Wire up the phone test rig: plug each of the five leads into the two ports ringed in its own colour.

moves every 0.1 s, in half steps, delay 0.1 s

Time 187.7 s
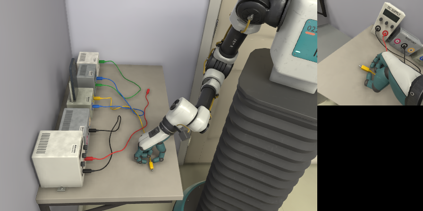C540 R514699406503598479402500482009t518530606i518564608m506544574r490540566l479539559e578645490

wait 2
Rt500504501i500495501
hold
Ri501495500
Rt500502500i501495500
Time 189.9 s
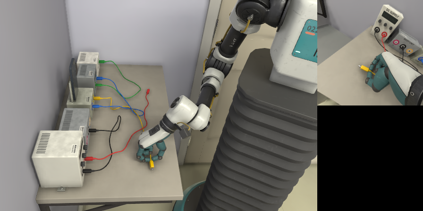C540 R514695406504598480402500482000t518535606i519553606m506544565r490541558l478541553e577645491

R502472496
hold
Rt500504498i500497499
R499498497
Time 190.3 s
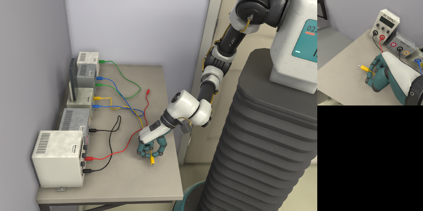C540 R514691406504598480402500482000t518535606i519553607m506544565r490542558l478541552e576644491

hold
hold
R496484500496508498500
R488470505492516498500
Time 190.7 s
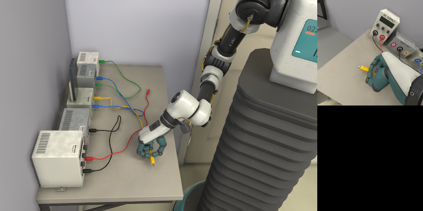C540 R514691406504598479402500482000t517536606i519553607m506544565r490542558l478541552e575644492

R482466513487526500500
R475472521487532500500
R473478524486536501500
R472484526486538501500
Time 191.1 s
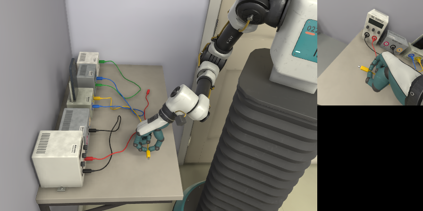C540 R510686409500596471400500499000t517536606i519553607m506544565r490542558l478541552e570642496

R474490527487538502500
R474490527489538503500
R476492528492538502500
R477494531494538503500
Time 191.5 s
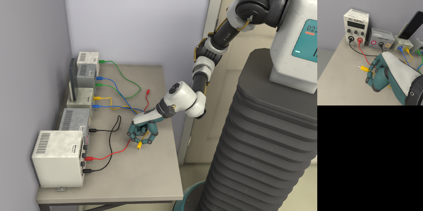C540 R504683415490592463403500526000t517536606i519553607m506544565r490542558l478541552e566639499

R477494531495540502500
R478496529496540503500
R478496529499540502500
R479498530499540502500
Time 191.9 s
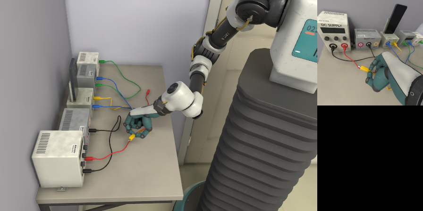C540 R497682422476590464417500555000t517536606i519553607m506544565r490542558l478541552e563639498

R479500530499540502500
R479500530500540500500
R475500530503540499500
R473502529503538499500
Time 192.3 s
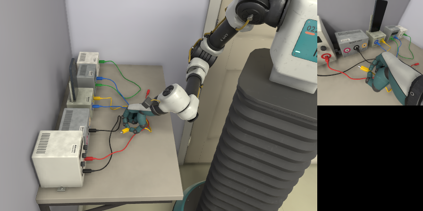C540 R492682430467590472436500577000t517536606i519553607m506544565r490542558l478541552e559639495

R470506530501538498500
R467506528502540496500
R461508527504540493500
R455512524504538493500t501504498i501497498
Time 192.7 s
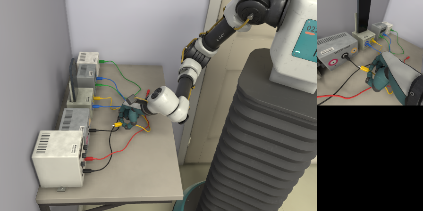C540 R485684437462591483460500592000t517536606i519553607m506544565r490542558l478541552e550638490

R456514519504536493500i501497499
R460516515502532492500t500503499
R468514508502524492500t500503499
R478510504503516495500
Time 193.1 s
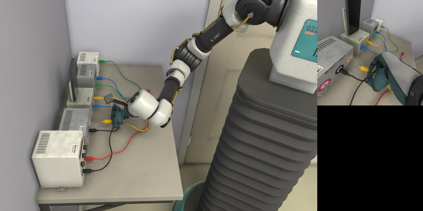C540 R477687441464593493482500598000t518536606i520553608m506544565r490542558l478541552e543637485

R490504501501508498500
R498500499
hold
R501498498500500500500
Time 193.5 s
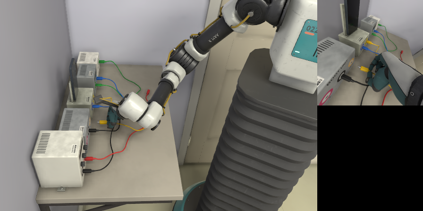C540 R474689442466594496489500599000t517536606i520553608m506544565r490542558l478541552e541637482

R498498499500502500500
R488494496500506496500
R478492495499512493500
R472492494499514493500
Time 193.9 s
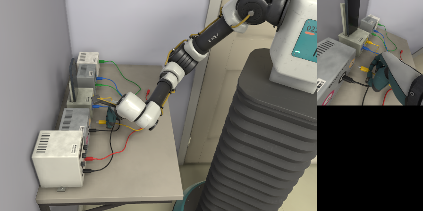C540 R472689442468595497494501600000t517536606i520553608m506544565r490542558l478541552e538637479

R475494496500512496500
R486494497499506497500
R494496499
R498498499500500500500
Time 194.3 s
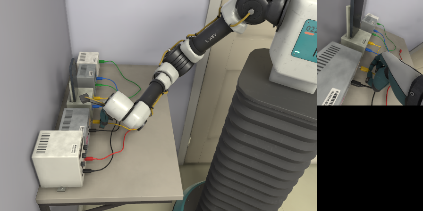C540 R468689441471596499499501600000t517536606i520553608m506544565r490542558l478541552e535636476

R500500500
R500498500
R499496497
R500492496
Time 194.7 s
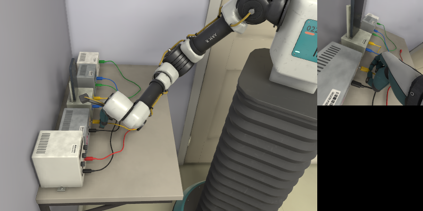C540 R468689441471596499499501600000t517536606i520553608m506544565r490542558l478541552e535636476

R500490496t501504498i500496498
R499494497t501505498i500495497m500501500
R496498498t501506498m500501499r500501499l500501499
R494498499t501507497i501494497
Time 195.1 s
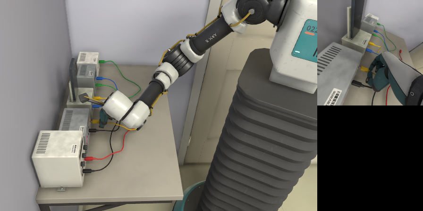C540 R467688441471596499499501600000t517537606i519553608m506544565r490542558l478541552e535636475

R490496497i501493496m500501499r500501498
R492496498t502508496i502492496
Rm500500499
Rt501508496
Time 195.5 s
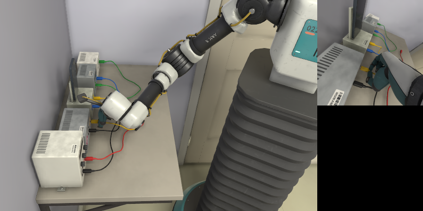C540 R466688441471596499499501600000t518538606i520553608m506545563r490543556l478542551e535636475

Ri499492495
hold
Rt500509495i499490494
R497496496i501491495
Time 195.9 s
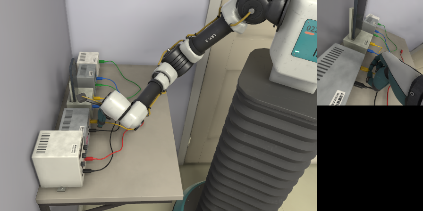C540 R466688441471596499499501600000t517538606i519553608m506545563r490543556l478542551e534635475

R493496496t501507496i501492495
R488496496t502509495i501491494
R484494496t501510495i501490494
R482494495t502511494i502489493
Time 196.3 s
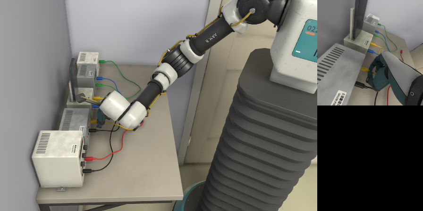C540 R465688441471596499499501600000t517538606i519553608m506545563r490543556l478542551e534636474

R480494494t503512493i503487492
R478494495
R480494496
R488496496
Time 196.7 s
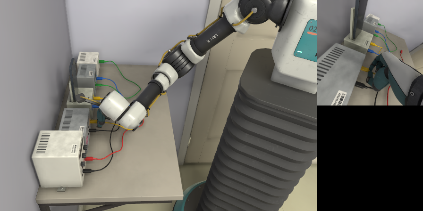C540 R465688441472596499500501600000t517538606i519553608m506545563r490543556l478542551e534636473

R494498499
R496498498
hold
hold
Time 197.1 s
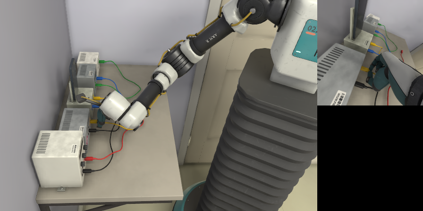C540 R465689441471596499499501600000t517538606i519552608m506545563r490543556l478542551e534636474

hold
R496496498t502511494i502490493m500500501r499500500
R501494498t502505497i501497497m500500502r499500503l501498502
R510478499502496501500t501495500i499508499m500499506r500498505l501498506
R521460500503490499500t501492502i499511500m500497509r500497508l501498507
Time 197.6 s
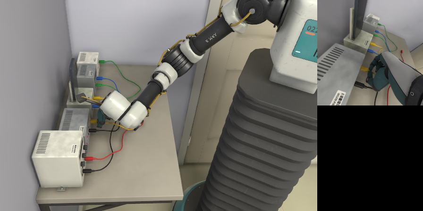C540 R466688441471596499499501600000t517538606i519553608m506545564r490543558l478541552e534635474

R531460501505478496500t500490502i498512500m500498506
R536470501507468492500t500495501i499506501m500499504r500499505l500500503
R534482500509464491500t500499499i499501500m500501503r500500502
R530488500509462491500l500500501
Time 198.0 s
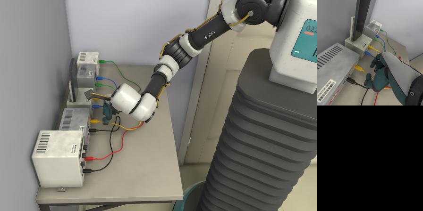C540 R471681441474597498481497598009t518529607i518565608m506542572r490540565l479539559e534632482

R528492499510464490500
R528492499512464491500
R528492499511464492500
R527492501513464493500
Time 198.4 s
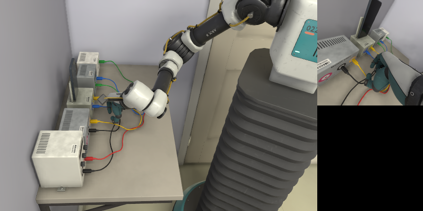C540 R477680442481598499456492589009t518530606i518564608m506543574r490540566l478539560e536631489

R525492500515464492500
R525496500516464491500
R525498500516466491500
R524498502518466492500
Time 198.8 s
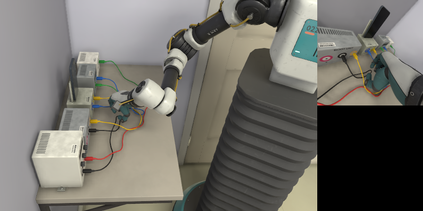C540 R483679443487599507431486571009t518530606i518564608m506543574r490540566l478539560e541630494

R524498502520468493500
R524498502522468493500
R522500501522470493500
R520500501522472496500
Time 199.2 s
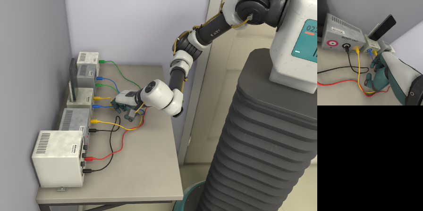C540 R488679444489598519416481551009t518530606i518564608m506543574r490540566l478539560e547633496

R520500501522474498500
R518500501519476499500
R512500499512484499500
hold
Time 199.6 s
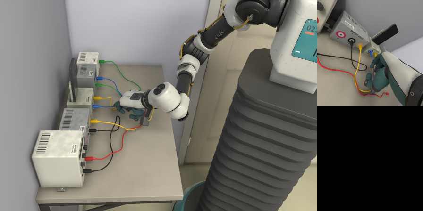C540 R491680445487595529409477534009t518530606i518564608m506543574r490540566l478539560e552636496

R501498498
hold
hold
R501498494 B500500499
R501498489500498500500 B500500496
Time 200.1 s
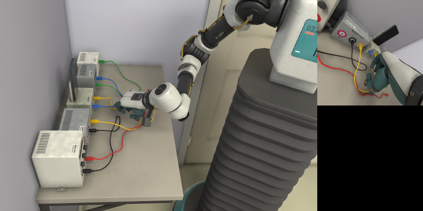C540 R491680445487595529409477533009t518530606i518564608m506543574r490540566l478539560e553636496

R501498482 B500500493
R501496478500496500500 B500500490
R501496473500494500500 B500500488
R500498470500494500500 B500500486
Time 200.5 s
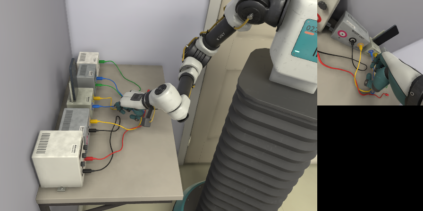C540 R491680445487595529409477534009t518530606i518564608m506543574r490540566l478539560e556639494

R500498466500494500500 B500500483
R500498462500492500500 B500500481
R502498458500490500500 B500500479
R501498455500490500500 B500500478
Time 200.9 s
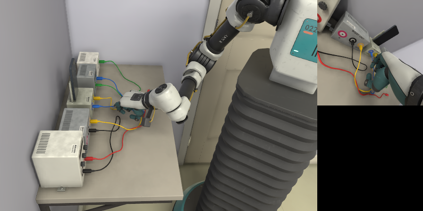C540 R491680444487595529408477533009t518530606i518564608m506543574r490540566l478539560e563644490

R500498454500490500500 B500500477
R500498454500490500500 B500500477
R501496453500490500500 B500500477
R501498453500490500500 B500500477
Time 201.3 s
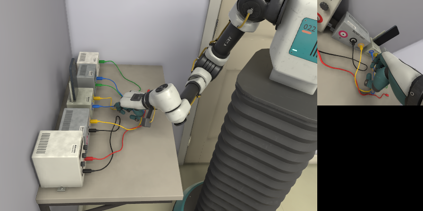C540 R491680444487595529408477533009t518530606i518564608m506543574r490540566l478539560e568647486

R500498454500490500500 B500500477
R500498457500492500500 B500500477
R501498460500492500500 B500500478
R500496462499492502500 B500500480
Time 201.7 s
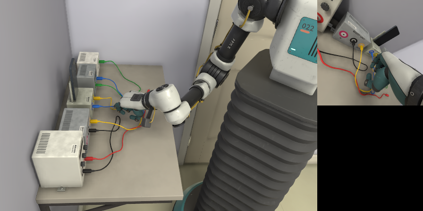C540 R491680444487595530408477533009t518530606i518564608m506543574r490540566l478539560e573650481

R499498463499492502500 B500500482
R500498466500494500500 B500500484
R502498471500494500500 B500500486
R501496478500494500500 B500500489
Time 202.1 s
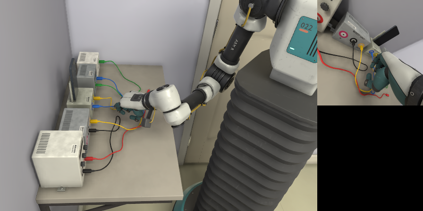C540 R491680444487595529408477533009t518530606i518564608m506543574r490540566l478539560e578652476

R500498484 B500500491
R499496488 B500500494
R502498492
hold
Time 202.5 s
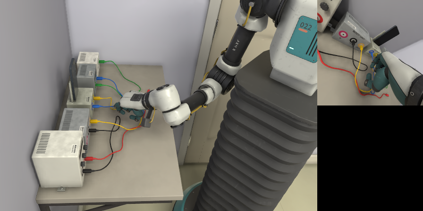C540 R491680444487595529408477533009t518530606i518564608m506543574r490540566l478539560e579652474

hold
hold
R501498498504476493500
R501498498507450483500
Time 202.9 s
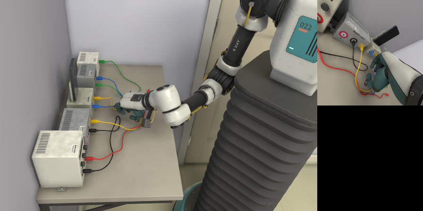C540 R491680444487595529408477533009t518530606i518564608m506543574r490540566l478539560e579652474

R502496501510426478500
R502496501512414474500
R503496499512408473500
R501496498513406471500
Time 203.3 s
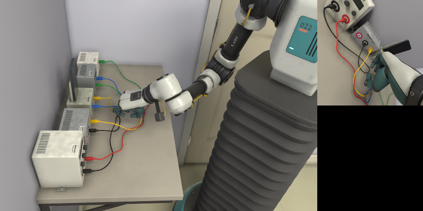C540 R491680444487595530403494478009t518530606i518564608m506543574r490540566l478539560e574647495

R502498496512406470500
R500498496512408470500
R502498496512406470500
R502496496512408470500
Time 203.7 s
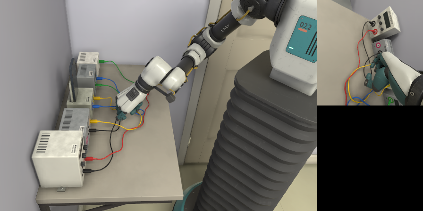C540 R491680444487594530433513427009t518530606i518564608m506543574r490540566l478539560e560633512

R501496498512412470500
R497496496512414473500
R497496496511414472500
R499496497511414472500
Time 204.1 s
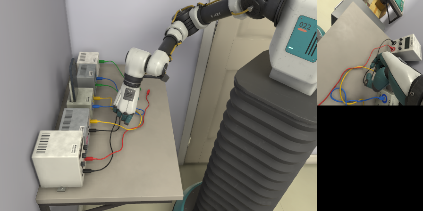C540 R491680444486594530494530405009t518530606i518564608m506543574r490540566l478539560e542616517

R501496498510418473500
R502496496511426476500
R509494514509442480500
R518490539506458480500
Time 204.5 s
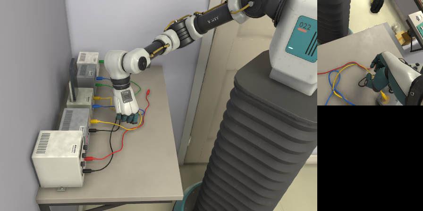C540 R491680444487595529557531424009t518530606i518564608m506543574r490540566l478539560e538626501

R525488572503466481500
R529492593503468481500
R533498604503468481500
R534504602501470480500
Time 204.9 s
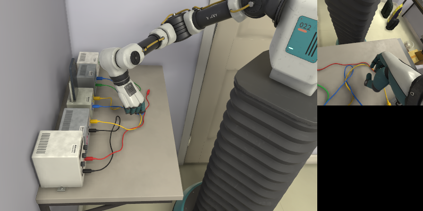C540 R496678457491595529576525440009t518530606i518564608m506543574r490540566l478539560e535616510

R533510599501470482500
R534518598501468482500
R534526598501468482500
R533532595499468481500
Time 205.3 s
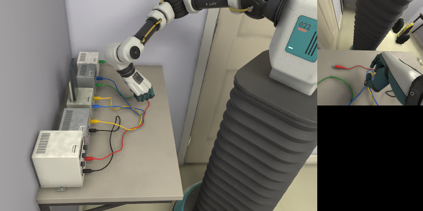C540 R504682481498596528592513463009t518530606i518564608m506543574r490540566l478539560e531595521

R523536571500472484500
R514540542499478486500
R507530513499486488500
R504512500
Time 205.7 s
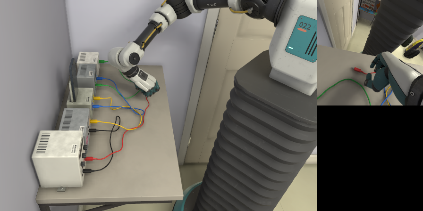C540 R508689494504596527598502479009t518530606i518564608m506543574r490540566l478539560e536602522

hold
hold
hold
hold
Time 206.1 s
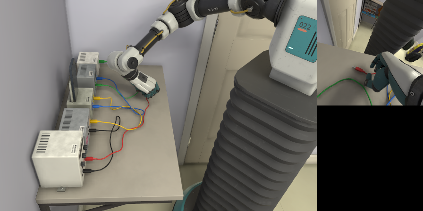C540 R508691494505596527598500481009t518530606i518564608m506543574r490540566l478539560e538607520

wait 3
R503506506496500503500
R505514512492500502500
R505518516492502502500
R504518514493502501500
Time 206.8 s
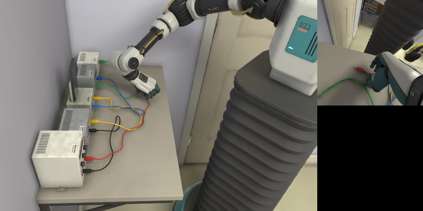C540 R509694496504597524598500481009t518530606i518564608m506543574r490540566l478539560e538606521

R503520511
R503518504497500501500
R502512501
R502506501
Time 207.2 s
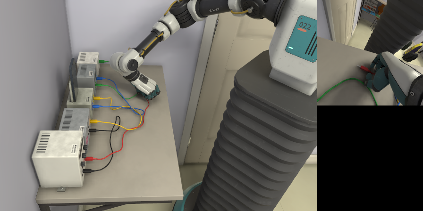C540 R509698498504598521598500480009t518530606i518564608m506543574r490540566l478539560e540609521

hold
R503502499
hold
Ri500500501
Rt500504501i501496501
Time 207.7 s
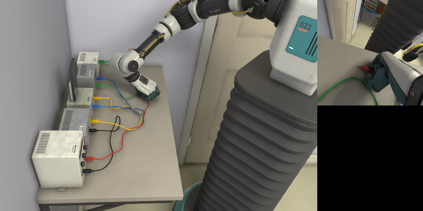C540 R509699498504598521598500481008t518530606i518564607m506543574r490540566l478539560e540610521

hold
Ri500495500
Rt499503500i500495500
Ri500495500
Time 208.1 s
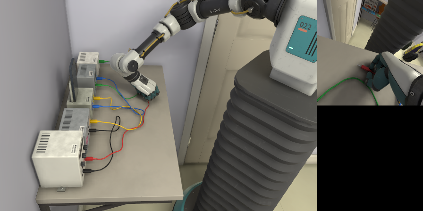C540 R509699498504598521598500481003t518533606i518560607m506543574r490540566l478539560e540610521

Ri501496501
Rt500502501i501496501
Rt500502501i500496501
Rt500503500i500496500
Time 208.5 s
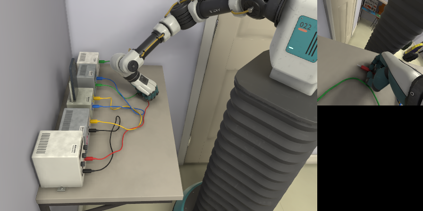C540 R509699498504598521598500481000t518536606i519555608m506543574r490540566l478539560e540610521

Rt500500499i500499499
Rt501504498i501496498m500500498r500500498l500500498
Rt501507497i501493496m500500497r500500497l501500497
R501500498m500500497
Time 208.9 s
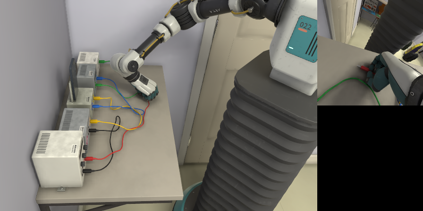C540 R509699498504598521598500481000t518537605i519553607m506543573r490540565l478539559e540610521

R501498498m500500497r500500497l501501497
R501494498m500500497r500500497
R503492499m500500497l500500498
R503492499m500500497r500501497l500500498
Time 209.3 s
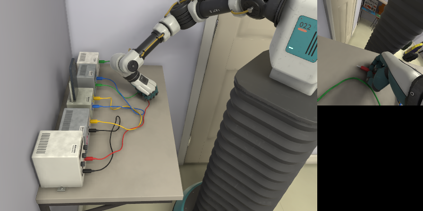C540 R509699498504598521598500480000t518537605i519553607m506543569r490540561l479540555e540610521

R501490498t500503499i500496499m500500497l500500498
R502486496i500497499m500500497r500501498l500501498
R501480498m500501498r500501498
R501474498i501496498
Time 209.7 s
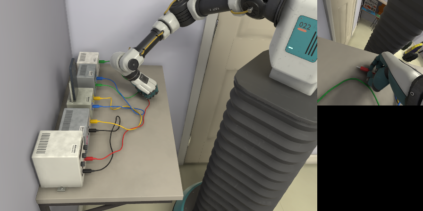C540 R509697498504598521598500480000t517537606i519553608m506543565r490541558l478541553e539607522

R501468498r500501500
R501468498
R501476498
hold
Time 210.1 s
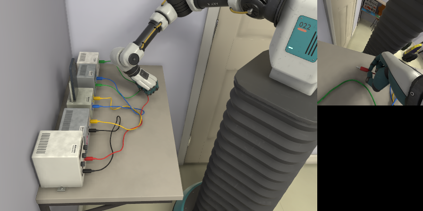C540 R509692498504598521598500480000t517537606i519553608m506544565r490542558l478541552e535598523

hold
hold
R488472467501504503500
R475448437499510506500
